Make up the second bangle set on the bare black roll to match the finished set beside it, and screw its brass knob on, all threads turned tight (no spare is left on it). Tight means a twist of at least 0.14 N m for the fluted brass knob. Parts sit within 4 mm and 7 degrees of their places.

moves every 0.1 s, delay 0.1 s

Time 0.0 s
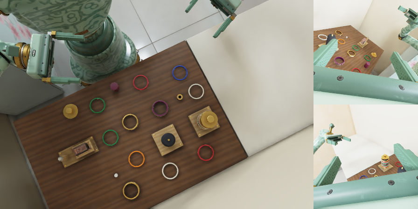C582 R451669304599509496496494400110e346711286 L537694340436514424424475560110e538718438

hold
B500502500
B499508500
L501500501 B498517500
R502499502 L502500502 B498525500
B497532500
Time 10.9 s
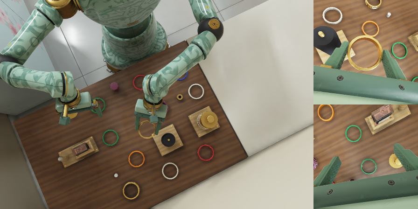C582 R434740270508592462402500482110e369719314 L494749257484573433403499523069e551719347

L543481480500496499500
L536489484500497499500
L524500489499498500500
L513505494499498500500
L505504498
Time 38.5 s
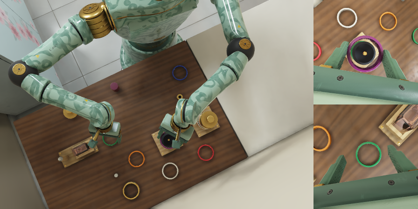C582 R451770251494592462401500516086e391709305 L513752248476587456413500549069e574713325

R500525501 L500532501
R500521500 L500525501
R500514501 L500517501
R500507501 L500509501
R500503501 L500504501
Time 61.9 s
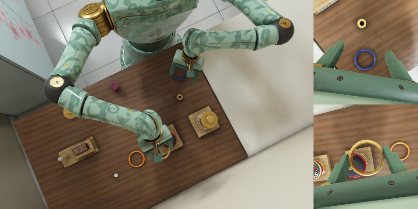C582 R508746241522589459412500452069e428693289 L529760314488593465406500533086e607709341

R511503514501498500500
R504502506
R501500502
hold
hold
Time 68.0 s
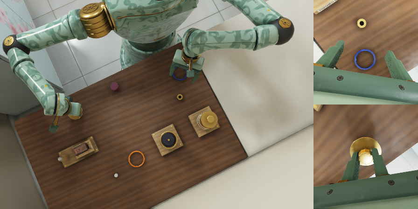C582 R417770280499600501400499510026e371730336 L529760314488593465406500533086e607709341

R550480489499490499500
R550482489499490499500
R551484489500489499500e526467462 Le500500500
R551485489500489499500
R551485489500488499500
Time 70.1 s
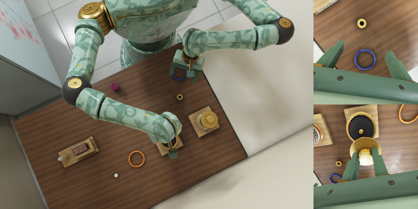C582 R508745258500600500414500449026e441692287 L529760313488593465406500533086e607709341

R512501482
R513504480
R510506484500500500500
R505508492
R501508498
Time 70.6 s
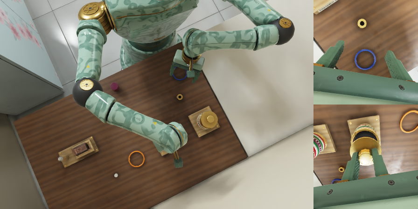C582 R513747250500600501414500449026e450694286 L529760313488593465406500533086e607709341

R500508500
R500508500
R500505501
hold
hold
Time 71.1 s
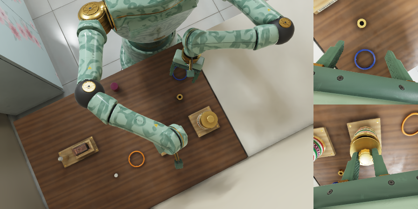C582 R513750250500600500414500449026e450696285 L529760314488593465406500533086e607709341

R500502501
R500501501500503500500
R500501501500521500500
R500501501500539500500
R500501501500548500500
R500501501500550499500
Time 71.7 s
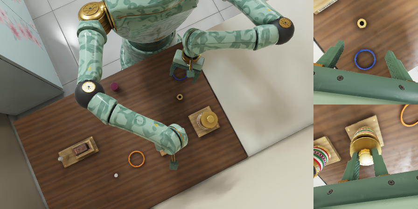C582 R513750250500600500403500476026e450696285 L529760314488593465406500533086e607709341

R500501501500550499500
R500501501500550499500
R500500501500551499500
R500500501500551499500
R500500501500550499500
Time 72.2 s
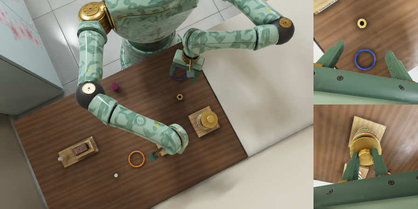C582 R513750250499600500423499564026e450698284 L529760313488593465406500533086e607709341

R500500501500550498500
R500500501499550499500
R500500501499549499500
R500500501500550499500
R500500501500550499500
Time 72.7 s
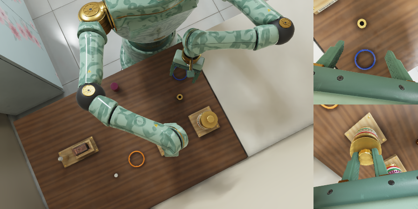C582 R513750250500600500505500600026e450700284 L529760313488593465406500533086e607709341

R500500501500550500500
R500500501500548500500
R500500501500537500500e501515496
R500500502500526500500
R500500501500522499500
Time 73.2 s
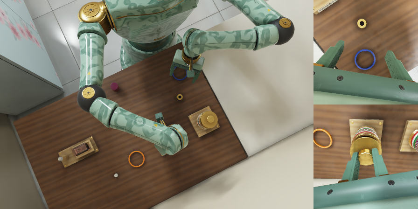C582 R513750249499600500579500561026e450705283 L529760313488593465406500533086e607709341

R500500501500522499500
R501500501500519498500
R501500501500510498500
hold
hold
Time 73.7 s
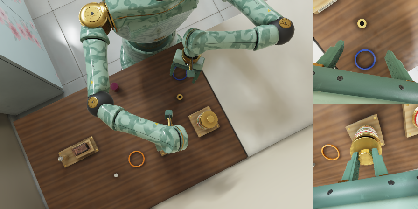C582 R513750249499600500595501531026e453719281 L529760313488593465406500533086e607709341

R500500501501500499514
hold
hold
hold
R500499501500498499500
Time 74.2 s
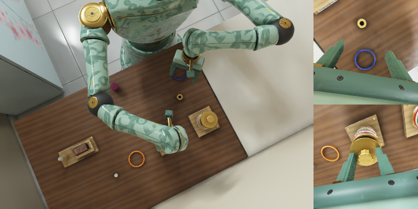C582 R513751250499600501595500531040e453720281 L529760313488593465406500533086e607709341

R500499501500480500500
R500499501499459500500e494485500
R500499500500448500500
R499499501500445500500
R499499501500444500500
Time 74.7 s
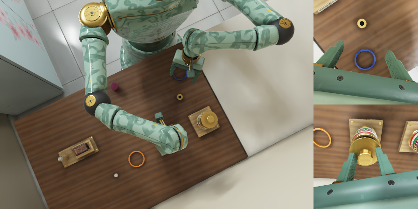C582 R513751250500600500568500574040e451715281 L529760314488593465406500533086e607709341

R500499500500444501500
R500499500500444501500
R500499501500444500500
R499499501500445500500
R500499500499445500500
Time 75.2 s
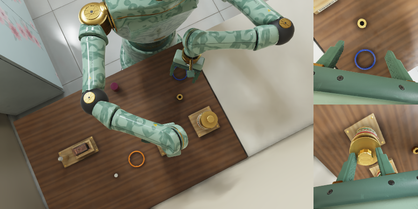C582 R513751250500600501470499595040e450710281 L529760314488593465406500533086e607709341

R500499501500444500500
R500499501500444500500
R500499500500444500500
R500499500499444501500
R500499501499444501500
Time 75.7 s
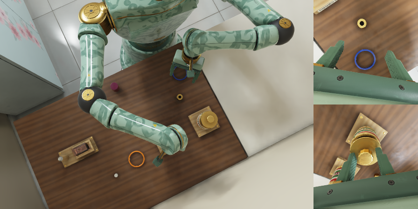C582 R513751250500600501402500522040e449705282 L529760313488593465406500533086e607709341

R500499501500445500500e499496501
R499500501500445500500
R499500500500444500500
R500499500500444501500
R500498501500445501500
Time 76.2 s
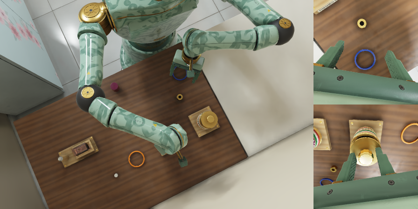C582 R513751250500600500432500426040e449702283 L529760313488593465406500533086e607709341

R500499501500445500500
R499499500500444500500
R499499500500444500500
R500500501500444501500
R500499501500444501500
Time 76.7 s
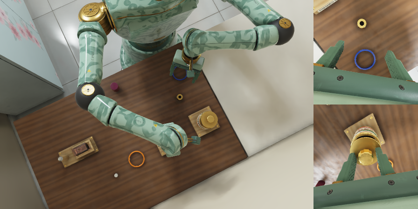C582 R513751249500600500530500404040e449699284 L529760313488593465406500533086e607709341

R500499501500446500474
R500499501500464500500
hold
R500498500500516500500
R500498500500541500500
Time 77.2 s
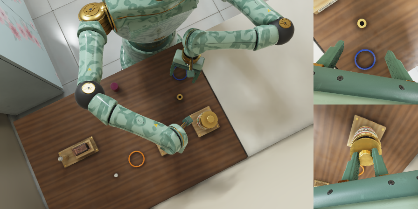C582 R513751250500600500586500450026e449697285 L529760314488593465406500533086e607709341

R499498500500553500500e499507498
R499498500500556499500
R499498501500556499500
R499498501500556499500
R499498501500556500500
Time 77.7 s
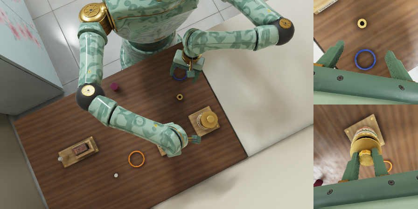C582 R513751250500600500513500401026e449700284 L529760313488593465406500533086e607709341

R499498501500556500500
R499498501500556500500
R499498501500555499500
R500498502500555499500
R500498502500556499500
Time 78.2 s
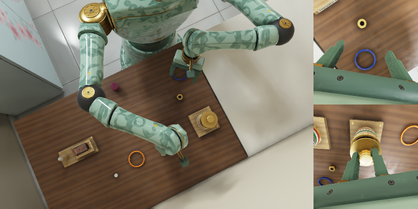C582 R513751249500600500421500439026e449703283 L529760313488593465406500533086e607709341

R500498502500556499500
R500498502500556499500
R500498502501556499500
R500498502500555498500e499509498
R500498502500555499500
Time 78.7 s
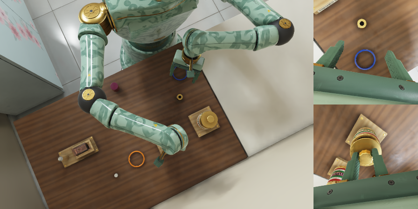C582 R513751249499600500408499539026e450706282 L529760313488593465406500533086e607709341

R501498502500556499500
R501498502500556499500
R501498502500555499500
R501498501499555499500e502512498
R501498501499556499500
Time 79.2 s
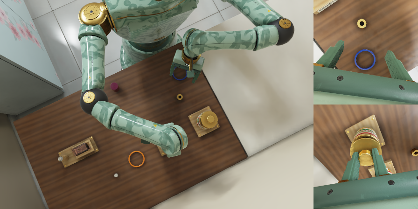C582 R513751249499600501487499599026e450710281 L529760313488593465406500533086e607709341

R501497501499556498500
R501497501499555499500
R501497501499550499500
R501497500499544499500
R501497500499538499500
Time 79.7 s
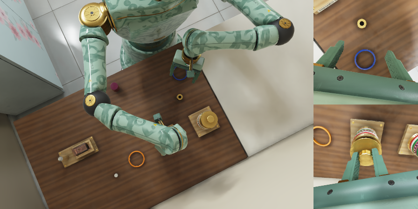C582 R513751250500600501577500564026e451716281 L529760313488593465406500533086e607709341

R501497500500523499500
R501497500500508499500
hold
hold
R501497500499500499514
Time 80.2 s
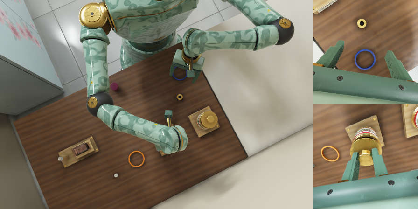C582 R513751250500600501595500531026e453720281 L529760313488593465406500533086e607709341

hold
hold
R499500501500499500500
R499500501500495500500
R500499500500476500500e497490500
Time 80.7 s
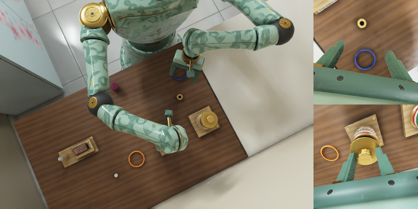C582 R513750250500600500595500531040e453720281 L529760313488593465406500533086e607709341

R500499500500456501500
R500499501500447501500
R500499501500444500500
R499499501500444500500
R499499501500445500500
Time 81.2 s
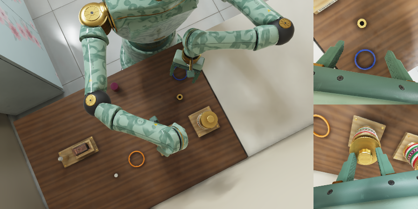C582 R513750250500600500547500588040e451715281 L529760313488593465406500533086e607709341

R500499501500445500500
R500499500500444500500
R500499500500444501500
R500499501499444501500
R500499501499445500500
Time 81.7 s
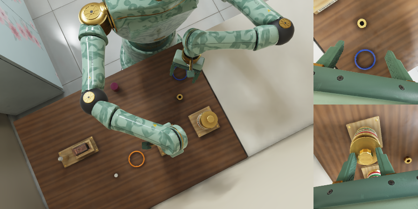C582 R513750250500600501447499585040e450709282 L529760313488593465406500533086e607709341

R499499500500445500500
R499499500500444500500
R500499501500444500500
R500499501500444501500
R500499500499444501500
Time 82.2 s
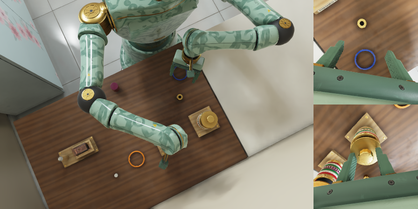C582 R513750250500600501400500497040e449705282 L529760313488593465406500533086e607709341

R500499501500445500500
R499499501500445500500
R499499500500444500500
R500500500500444500500
R500499501500445500500
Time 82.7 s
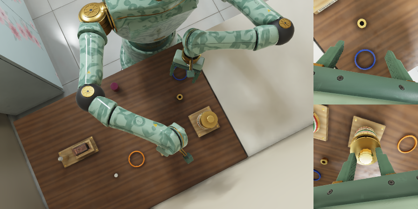C582 R513750250500600500453500412040e449701283 L529760314488593465406500533086e607709341

R500499501500445501500
R500499501500444501500
R500499500500444500500
R499499500500444500500
R499499501500448500474
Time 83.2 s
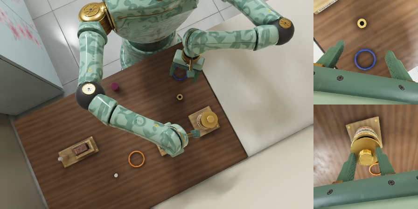C582 R513750250500600500552500415040e450698284 L529760313488593465406500533086e607709341

R500500501500468500500
R500500501500492500500
R500500501500521500500e500506498
R500500501500545500500
R500500501500555500500
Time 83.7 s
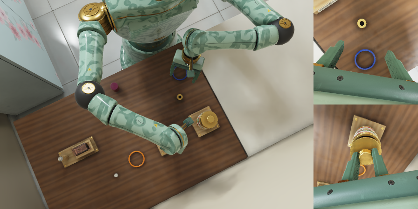C582 R513750250500600500579500439026e449698284 L529760313488593465406500533086e607709341

R500500501500556499500
R500500501500556499500
R500500501500556499500
R500500501500556499500
R500500501500556499500
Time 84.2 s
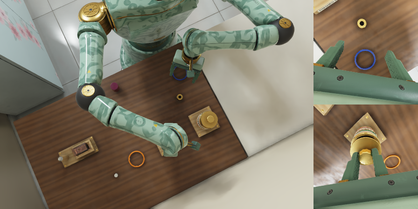C582 R513750250500600500488500401026e449701284 L529760313488593465406500533086e607709341

R500500501500556500500
R500500501500555500500
R500500501500555499500
R500500501500556499500
R500500501500556499500
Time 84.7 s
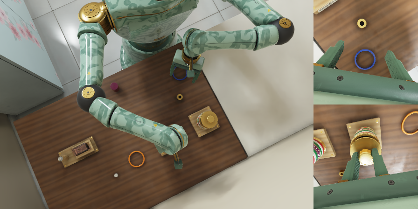C582 R513750249500600500408500461026e449703283 L529760313488593465406500533086e607709341

R500500501500556499500
R500500501500556499500
R500500501500555499500e501513497
R500500501500555498500
R501500501500556498500
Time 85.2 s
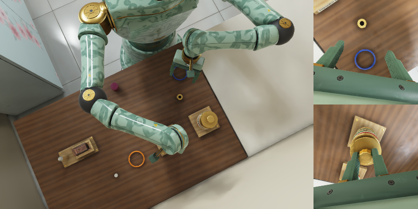C582 R513751249499600500420499560026e450707282 L529760313488593465406500533086e607709341

R500499501499556499500
R500499501499555499500
R500499501499556499500
R500499501499556499500
R501499501499556499500
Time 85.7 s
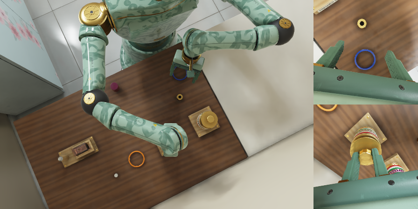C582 R513751250500600501512499599026e450712281 L529760313488593465406500533086e607709341

R500499501499554499500
R500499501500549499500
R500499501500543499500
R500499501500535499500
R500499501500520500500
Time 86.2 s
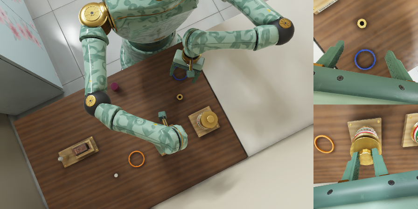C582 R513751250500600500588500548026e451716281 L529760313488593465406500533086e607709341

hold
hold
hold
R500499501500500499514
hold
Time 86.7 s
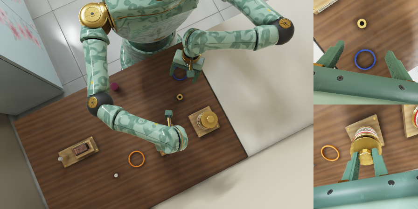C582 R513751250500600500595500531026e453720281 L529760313488593465406500533086e607709341

hold
hold
R500500500500493500500
R500499500500474501500e496488501
R500499501500456501500
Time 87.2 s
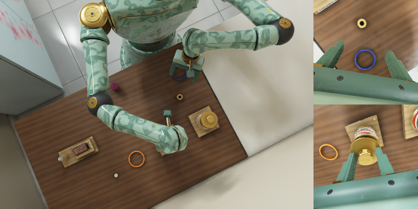C582 R513751250500600500592500540040e453720281 L529760313488593465406500533086e607709341

R500499501500449500500
R500499501500448500500
R499499501500448500500
R499499501500448500500
R500499500500448500500
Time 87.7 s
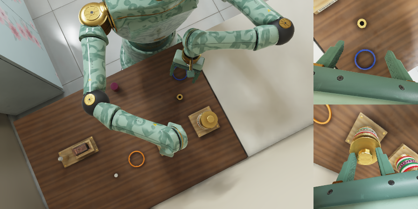C582 R513751250500600500521500598040e450714281 L529760313488593465406500533086e607709341

R500499500500448501500
R500499501499448501500
R500499501499448500500
R499499501500448500500
R500499501500448500500
